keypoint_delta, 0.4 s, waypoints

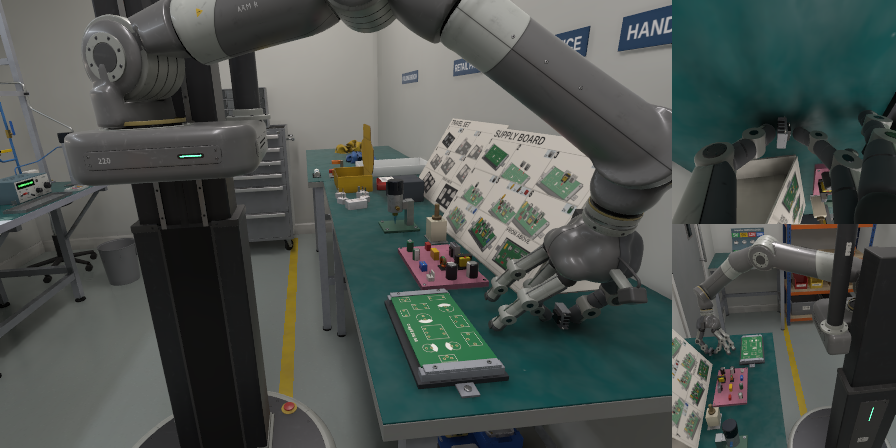R 340 333 530, -1 94 34, -99 -5 10, 23, tips 0 -24 175, 30 103 172, 0 22 178, -30 98 174. Base. Camera 1159, -1 31 95, 100 4 0

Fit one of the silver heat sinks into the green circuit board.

R504494540499513434490514438t500500500i500500501m500500500r500502499 B500500500
